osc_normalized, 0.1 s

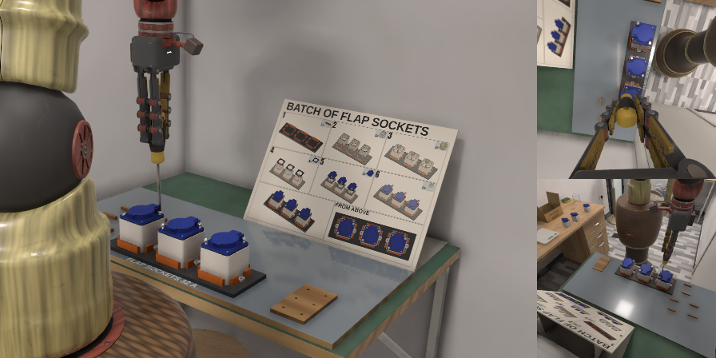R 554 333 253, 0 -1 -100, -98 -22 0, 31. Camera -309 -507 559, 79 53 -31, 57 -82 5

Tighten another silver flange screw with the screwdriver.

[0.003, -0.002, 0.000, -0.001, 0.001, -0.323, 0.67]
